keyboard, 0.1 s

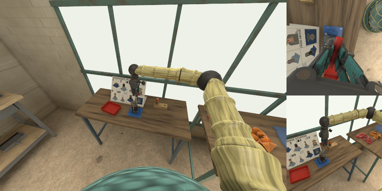R -67 545 670, 0 100 0, -43 0 -90, 14. Camera 820, 0 64 77, 100 0 0

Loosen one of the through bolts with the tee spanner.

> e11 x14
